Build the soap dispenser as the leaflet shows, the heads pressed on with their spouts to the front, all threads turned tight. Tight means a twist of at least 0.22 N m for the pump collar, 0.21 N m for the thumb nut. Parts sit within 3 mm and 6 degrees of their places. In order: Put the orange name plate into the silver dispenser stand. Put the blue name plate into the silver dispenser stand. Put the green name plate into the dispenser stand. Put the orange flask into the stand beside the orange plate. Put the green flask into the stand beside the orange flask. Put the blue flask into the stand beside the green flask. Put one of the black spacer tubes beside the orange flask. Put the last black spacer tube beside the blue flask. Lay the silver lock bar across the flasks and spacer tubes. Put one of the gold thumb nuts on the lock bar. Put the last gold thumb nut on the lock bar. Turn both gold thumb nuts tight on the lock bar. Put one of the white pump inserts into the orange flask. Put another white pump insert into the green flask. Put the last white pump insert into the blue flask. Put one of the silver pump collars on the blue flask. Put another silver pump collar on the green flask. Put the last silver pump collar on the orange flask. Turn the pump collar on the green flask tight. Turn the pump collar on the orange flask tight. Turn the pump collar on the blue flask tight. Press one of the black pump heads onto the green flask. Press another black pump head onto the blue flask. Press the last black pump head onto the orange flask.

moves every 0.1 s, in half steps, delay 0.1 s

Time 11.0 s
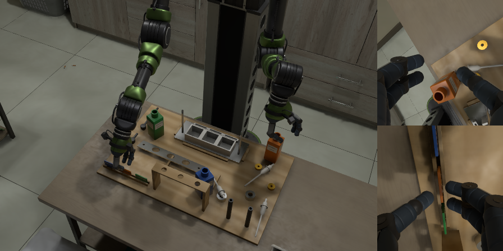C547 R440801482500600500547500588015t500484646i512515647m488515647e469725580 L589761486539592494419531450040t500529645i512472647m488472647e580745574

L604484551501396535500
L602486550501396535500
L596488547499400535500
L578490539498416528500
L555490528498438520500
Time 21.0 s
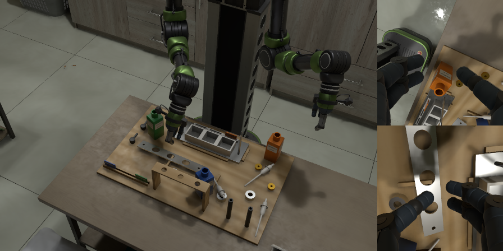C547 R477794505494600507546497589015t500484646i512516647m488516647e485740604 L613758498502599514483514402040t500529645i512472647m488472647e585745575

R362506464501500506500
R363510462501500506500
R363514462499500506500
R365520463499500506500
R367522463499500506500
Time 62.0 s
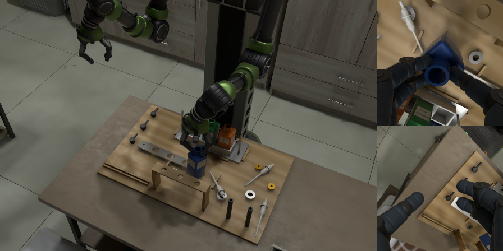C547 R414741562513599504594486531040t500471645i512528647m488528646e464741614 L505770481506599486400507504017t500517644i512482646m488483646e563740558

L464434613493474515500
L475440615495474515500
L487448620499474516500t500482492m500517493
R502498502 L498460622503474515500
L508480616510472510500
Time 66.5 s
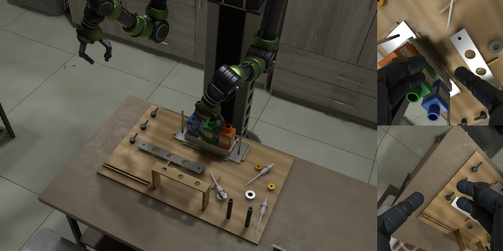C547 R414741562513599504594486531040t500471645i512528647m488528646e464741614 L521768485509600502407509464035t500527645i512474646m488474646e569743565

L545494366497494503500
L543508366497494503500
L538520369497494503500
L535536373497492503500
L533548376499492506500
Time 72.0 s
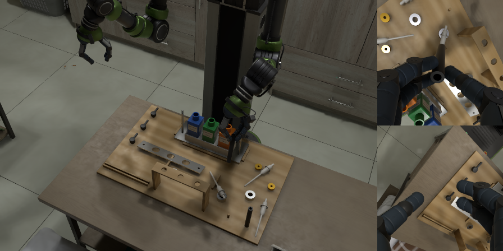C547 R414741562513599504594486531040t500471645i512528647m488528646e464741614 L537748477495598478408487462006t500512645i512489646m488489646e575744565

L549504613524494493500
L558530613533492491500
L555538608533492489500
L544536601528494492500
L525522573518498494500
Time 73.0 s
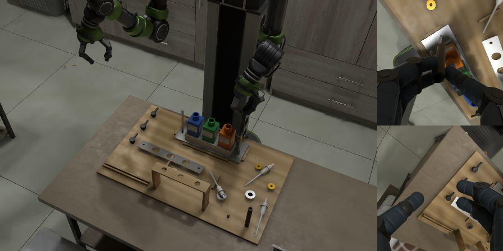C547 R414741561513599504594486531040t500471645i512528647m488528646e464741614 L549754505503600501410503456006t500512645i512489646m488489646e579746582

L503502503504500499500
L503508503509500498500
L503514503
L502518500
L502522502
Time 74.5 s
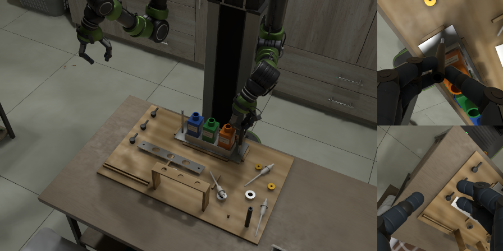C547 R414741562513599504594486531040t500471645i512528647m488528646e464741614 L549777506504600505410506457006t500512645i512489646m488489646e581746590

L502552502
L502550502
L502548500
L502542500
L502534502
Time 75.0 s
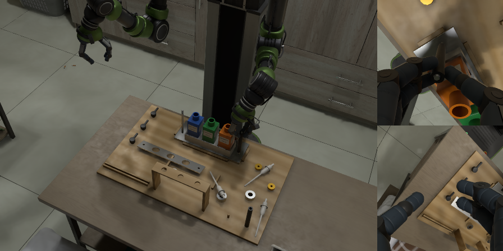C547 R414741562513599504594486531040t500471645i512528647m488528646e464741614 L549786505504600505410506457006t500512645i512489646m488489646e582746593

L502522502
L500514502
hold
L502504502
hold
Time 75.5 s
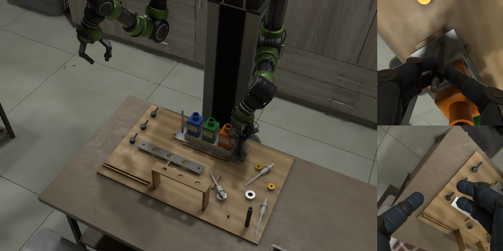C547 R414741562513599504594486531040t500471645i512528647m488528646e464741614 L549789505504600505410506456006t500512644i512489646m488489646e582746594

hold
L502502502500502500500t500500501i500500501m500500501
Lt500500501i500500501m500500501
L502500502t500501500i500499500m500499500
L502494502500502500500t500502499i500498499m500498499
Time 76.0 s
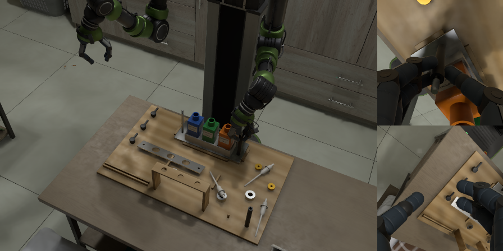C547 R414741562513599504594486531040t500471645i512528647m488528646e464741614 L549790506504600505410506457008t500513645i512489647m488488647e582746594

L502478502t500504499i500496499m500496499
L502454498t500507500i500493500m500492500
L510422490t500507500i500492500m500491500
L518398481500502498500t500506501i500493501
L524390464503506497500
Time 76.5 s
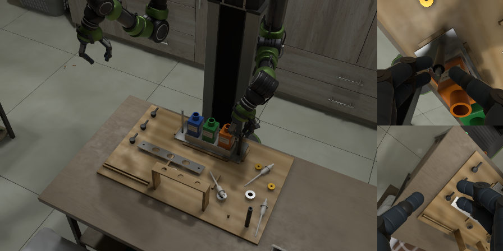C547 R414741562513599504594486531040t500471645i512528647m488528646e464741614 L551776504505600505409506458025t500522645i512480646m488479646e581746590

L525398450503508497500
L518426424503508495500t500501500
L511456402501508494500
L501488382501508494500
L496508368501510496500
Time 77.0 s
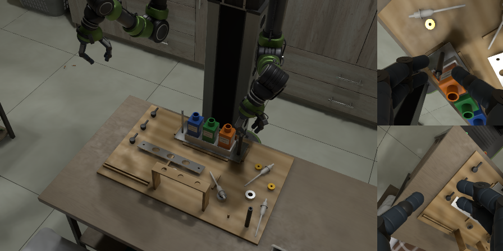C547 R414741561513599504594486531040t500471645i512528647m488528646e464741614 L553765487508599506407510464027t500523645i512479647m488478646e577744568

L492518363500510498500
L493520361498510502500
L492526363495508503500
L492532365495508505500
L491540369495510505500
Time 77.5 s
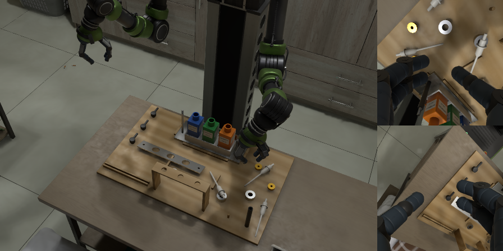C547 R414741561513599504594486531040t500471645i512528647m488528646e464741614 L551771455508600505405509471028t500523645i512479647m488478646e575736543

L493546372494510507500
L492554376492508507500
L492554384492506509500
L495546409
L497532438495502505500
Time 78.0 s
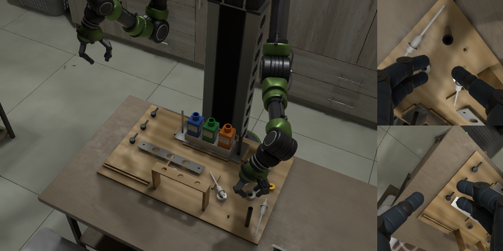C547 R414741561513599504594486531040t500471645i512528647m488528646e464741614 L550780432504600502403504475028t500523645i512479647m488478646e574720521

L498518469
hold
hold
hold
hold
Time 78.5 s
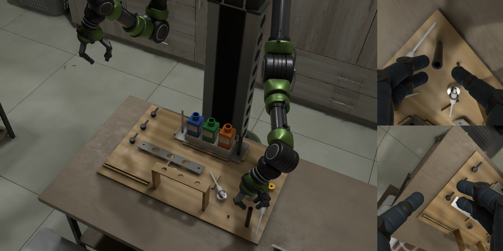C547 R414740562513599504594486531040t500471645i512528647m488528646e464741614 L549783427503600501403503476028t500523645i512479647m488478646e574716517

L502512502
L501524504
L503536507
L502540509
L501536506
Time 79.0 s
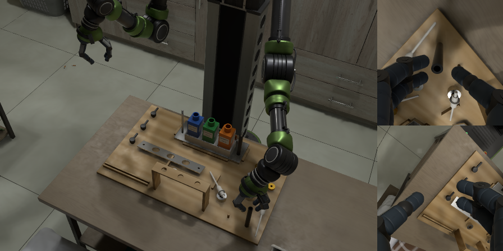C547 R414741561513599504594486531040t500471645i512528647m488528646e464741614 L550789428503600501403503476028t500523645i512479647m488478646e574716517

L501526504
hold
hold
hold
hold
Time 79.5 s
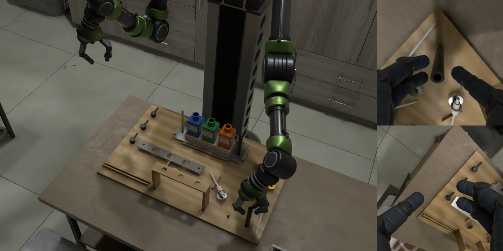C547 R414741561513599504594486531040t500471645i512528647m488528646e464741614 L550792428503600501403503476028t500523645i512479647m488478646e574715516

hold
hold
L499496506
hold
hold
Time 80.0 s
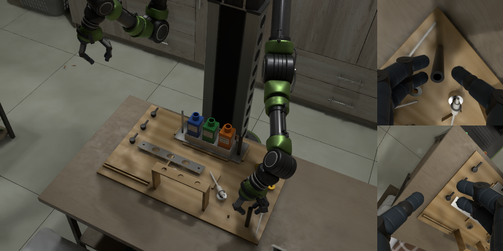C547 R414741561513599504594486531040t500471645i512528647m488528646e464741614 L550792428503600501403503475028t500523645i512479647m488478646e574715516

hold
Lt500492500i500508500m500509500
Lt500490500i500510500m500511500
Lt500491500
Lm500505500
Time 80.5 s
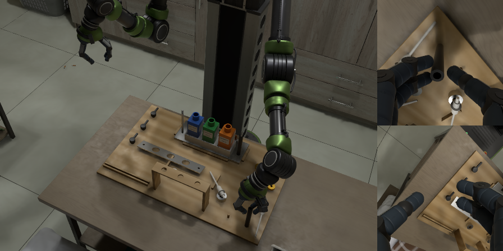C547 R414741561513599504594486531040t500471645i512528647m488528646e464741614 L550792428503600501403503476010t500514645i512487647m488488646e573715516

hold
Lt500498500i500502500
Lt500497500i500503500m500502500
Lt500496500i500504500m500503500
Lt500495499i500505499
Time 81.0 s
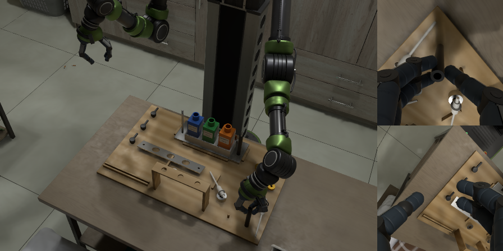C547 R414740561513599504594486531040t500471645i512528647m488528646e464741614 L550792428503600501403503476007t500513646i512488647m488488647e573715516

Li500505498m500504499
Lt500496498i500504497m500504498
Lt500496497i500504496
hold
R497498503500502500500 L500496502
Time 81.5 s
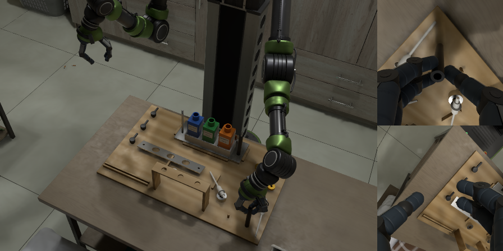C547 R414741561513599504594486531040t500471645i512528647m488528646e464741614 L550792428503600501403503476006t500512645i512489645m488489647e573715516

R479498514500506500500 L500482502
R456500525500510500500 L499470504496502499500
R435500535500516500500 L493460515482508498500
R428500538500522500500 L485460530466516495500
R426500539500524500500 L478460544453528490500
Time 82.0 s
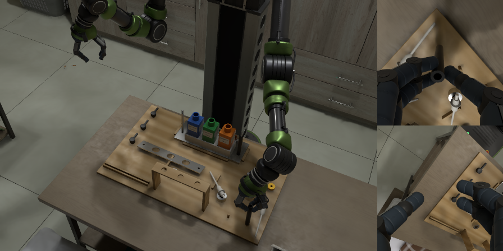C547 R404741566514599503597486521040t500471645i512528647m488528646e460740615 L548786430504599489402502481006t500512645i512490645m488489646e573722523

R428500540500522500500 L469458557441548479500
R437500536500518500500 L463458568435566470500
R460498524 L460458573437578460500
L460458573442580457500
R497498503 L460460571448580454500
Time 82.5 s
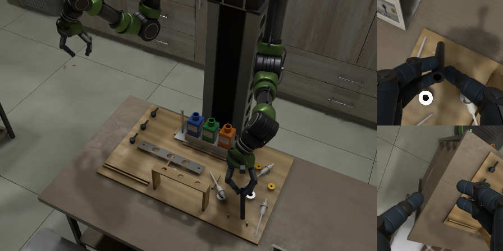C547 R394741572515599501598485511040t500471645i512528647m488528646e455739615 L540777443508582444407526524006t500512645i512490645m488489646e572739551

L460462571454578455500
L462464572459578454500
L462466572463576455500
L462470572467576454500
L462472574469574454500
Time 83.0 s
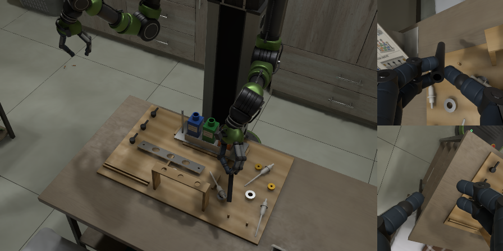C547 R394741572514599502598486511040t500471645i512528647m488528646e455739615 L533770456495563422441561553006t500512645i512490645m488489646e574744569

L462474574471576455500
L464476574473576455500
L464478574475578456500
L464480574475578456500
L464480574475578456500
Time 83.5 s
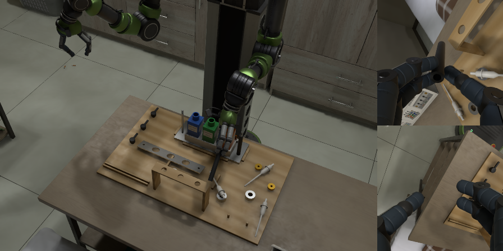C547 R394741572514599502598486511040t500471645i512528647m488528646e455739615 L524764472469552421497583556006t500512645i512490645m488489646e578746581

L464480574477580456500
L464480574477580456500
L462480572477584456500
L462480572477584454500
L462478572477586454500
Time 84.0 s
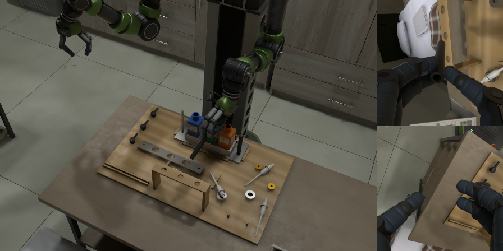C547 R394741572514599502598486511040t500471645i512528647m488528646e455739615 L515760487443554438551582525006t500512645i512490645m488489646e580746586

L460478573477588454500
L460478571475590454500
L460478571476592452500
L460476571476592450500
L460478573476594448500
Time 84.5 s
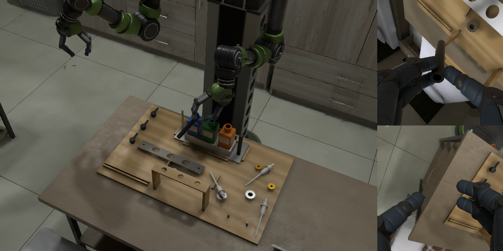C547 R394741572514599502598486511040t500471645i512528647m488528646e455739615 L506756503434569470575558468006t500512645i512490645m488489646e580746585

L458478573476594448500
L458478573477596446500
L456476572477596446500
L456476572477596444500
L459482575480594440500
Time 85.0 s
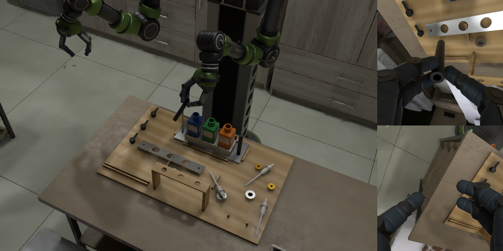C547 R394741572514599502598486511040t500471645i512528647m488528646e455739615 L497752519455589497548521415006t500512645i512490645m488489646e572745579

L470494575483592437500
L480506573487584436500
L491514560491568445500
L499514545496546460500
L505510524499526477500
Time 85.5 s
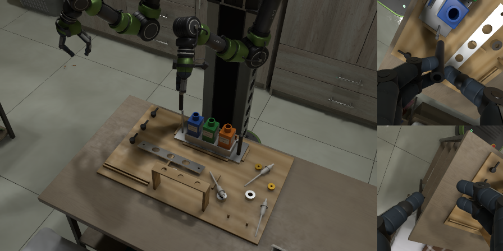C547 R394741572514599502598486511040t500471645i512528647m488528646e455739615 L493753533496600502499502400006t500512645i512490645m488489646e562744578

hold
hold
L502500500
hold
hold
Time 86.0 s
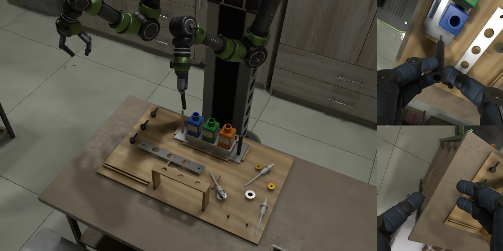C547 R394741572514599502598486511040t500471645i512528647m488528646e455739615 L494754534501600502494502400006t500512645i512490645m488489646e562744578

hold
L504500501
R504498501
hold
hold
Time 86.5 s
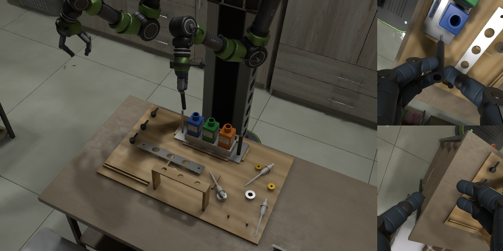C547 R394741572514599502598486511040t500471645i512528647m488528646e455739615 L494754534501600502494502400006t500512645i512490645m488489646e562744578

L504504499500500510500
L507508497501500516500
L507514497503500517500
L506516499
L504522501
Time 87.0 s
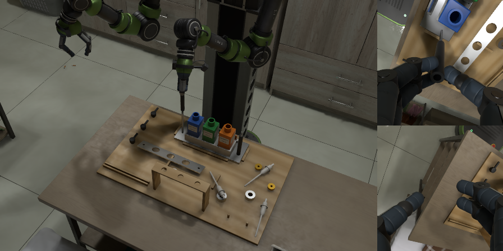C547 R394741572514599502598486511040t500471645i512528647m488528646e455739615 L494756534492600503494503400006t500512645i512490645m488489646e567745580

L502530500
R502498500 L502538502
L502546500
L503550503
L504556501t500501501i500498503m500499500
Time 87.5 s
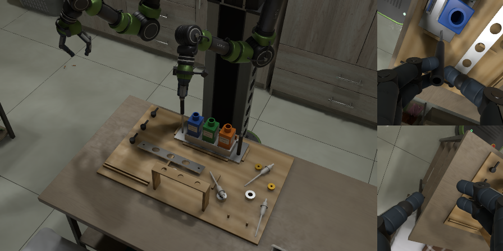C547 R394741572514599502598486511040t500471645i512528647m488528646e455739615 L494764534492600504494503400005t500512645i512490644m488490646e570745581

L504554501t500501502m500498501
L504554501t500502503i500500503m500498501
L504552501i500501503
L502552500t500499500i500501501
L502552500i500501499m500501500
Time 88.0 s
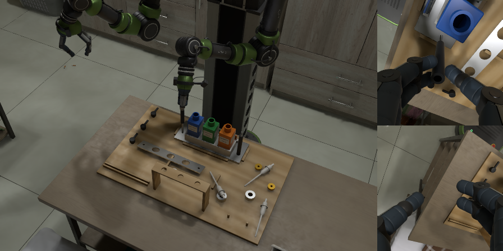C547 R394741572514599502598486511040t500471645i512528647m488528646e455739615 L494776534492600504494503400009t500514648i512488649m488487647e575746583

L502552502t500498498m500501499
L504550501i500500498
L504548501t500500499
L504542501
L502534502i500499500
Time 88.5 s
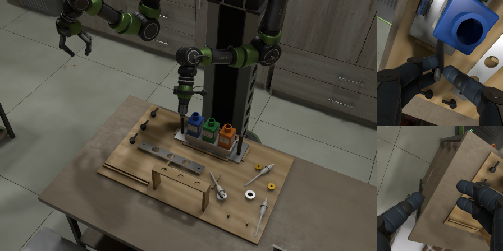C547 R394741572514599502598486511040t500471645i512528647m488528646e455739615 L494787534492600504494503400008t500513646i512489647m488488646e577746584

L502524502m500501500
L502514500t500499499m500502500
Lt500498499
Lm500503501
Lt500498500i500501500
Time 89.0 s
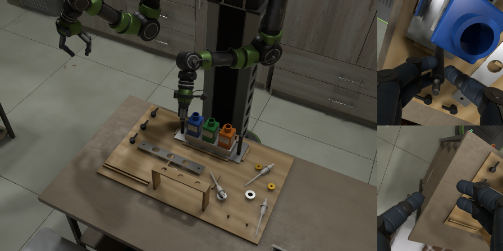C547 R394741572514599502598486511040t500471645i512528647m488528646e455739615 L494790534492600504494503400007t500513645i512488647m488489647e578746585

Lm500503500
hold
Lt500501500m500500499
L502500500498502500500t500500499i500500499
Lt500501500i500499500m500499500
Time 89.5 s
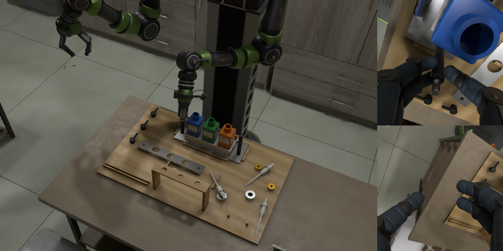C547 R394741572514599502598486511040t500471645i512528647m488528646e455739615 L494790534493600503493503400008t500513645i512488646m488488647e578746585

Lt500502500i500497500m500498501
L502496502500502500500t500503500i500496500m500496500
L502484502t500505500i500495500m500495500
L502472502500500500500t500505500i500495500m500492499
L502464500500498502500t500504500i500496500m500495499
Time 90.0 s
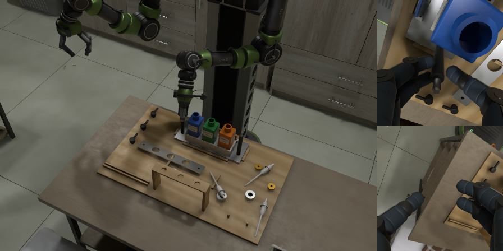C547 R394741572514599502598486511040t500471645i512528647m488528646e455739615 L494788534493600503492502400017t500518645i512483647m488483647e577746584

L502464500500496500500
L502474500
L502486500
hold
hold
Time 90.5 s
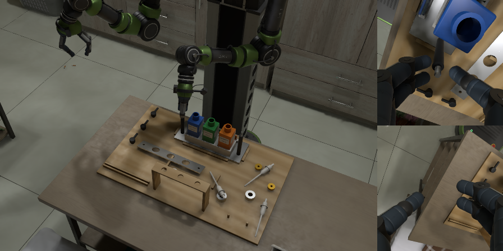C547 R394741572514599502598486511040t500471645i512528647m488528646e455739615 L494783534493600503494503400022t500520645i512481647m488481647e576746584

Lt500501500
Lt500508503i500492503m500493503
Lt500526505i500475505m500475505
Lt500539503i500457502m500457502
Lt500545497i500455497m500455497
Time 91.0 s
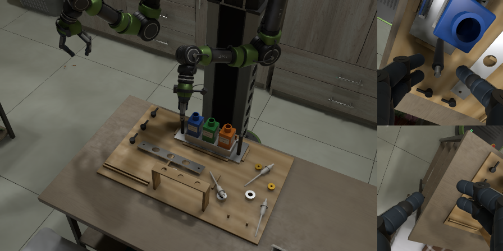C547 R394741572514599502598486511040t500471645i512528647m488528646e455739615 L494783534493600503494503400067t500542650i512459652m488459652e576746584

Lt500533495i500467495m500467495
hold
hold
hold
L499476487498504502500t500496500i500504500m500504500
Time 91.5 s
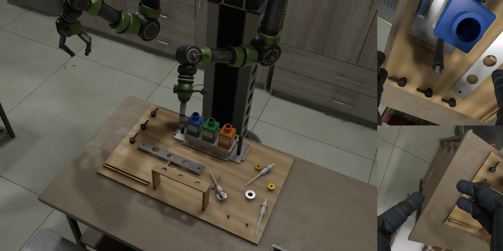C547 R394741572514599502598486511040t500471645i512528647m488528646e455739615 L494783534493600503494503400126t500575646i512426647m488426647e576746584

L491456467496508501500t500488500i500512500m500512500
L477452436492514500500
L464468409488518499500t500489499i500510499m500510499
L459490395484522501500t500489499i500510499m500510499
L459504395484524501500t500489500i500511500m500511500
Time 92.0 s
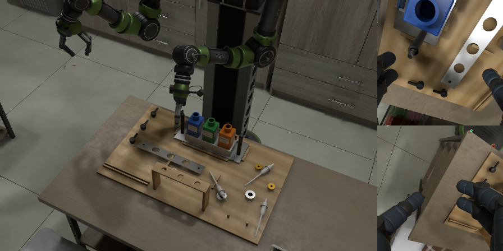C547 R394741572514599502598486511040t500471645i512528647m488528646e455739615 L488777518493600497482495402097t500557645i512444646m488444647e568745579

L466526413482526500500t500488500i500512500m500511500
L472546431482526500500t500487497i500512498m500512498
L481576455482526500500t500488494i500512494m500511495
L487598473483526503500t500488488i500513488m500512489
L495614487483526503500t500495493i500505493m500506493
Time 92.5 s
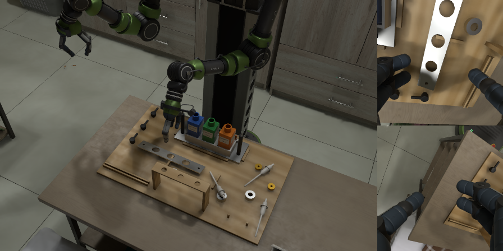C547 R394741572514599502598486511040t500471645i512528647m488528646e455739615 L482790505491599486464484408058t500538637i512464638m488462639e565744576

L497614495483524503500t500496493i500504493m500504493
L500592500485520501500t500497500i500501500m500501500
L499566504490514500500t500491498i500506499m500506499
L502534502494508501500t500497499i500502499m500502499
L502516502t500494497i500505498m500505498
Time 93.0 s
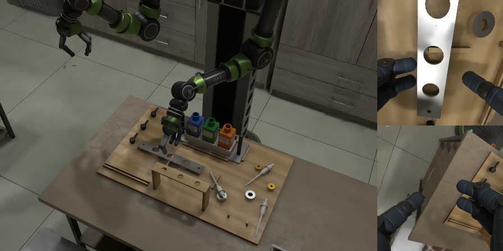C547 R394741572514599502598486511040t500471645i512528647m488528646e455739615 L481806504489597479454476415047t500532634i512468635m488467636e567745577

Lt500492496i500507497m500507497
Lt500504499i500497499m500498498
Lt500507501m500496499
hold
L502500500502500500500
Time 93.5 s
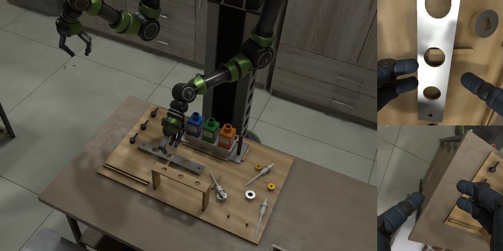C547 R394741572514599502598486511040t500471645i512528647m488528646e455739615 L481806504489597479454476415052t500535633i512466634m488466634e568745578

L500508500509500498500
L496520499515500497500
L496538499513500497500
L500550500
L502546500
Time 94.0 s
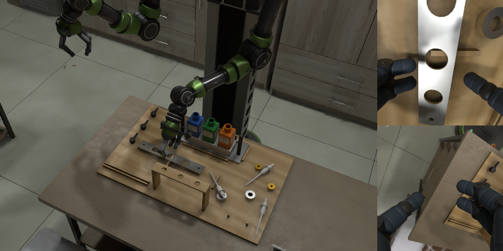C547 R394741572514599502598486511040t500471645i512528647m488528646e455739615 L480812504491599486453483413053t500535633i512466634m488466634e564744575

L504534501
L502516502
hold
hold
hold
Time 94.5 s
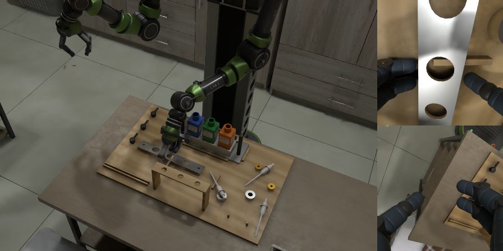C547 R394741572514599502598486511040t500471645i512528647m488528646e455739615 L481816504491599486453483413053t500535633i512466633m488466634e564744575

L502500500t500496497i500504497m500504497
Lt500495497i500505497m500505497
hold
Lt500497499i500504499m500503499
Li500501500m500505500
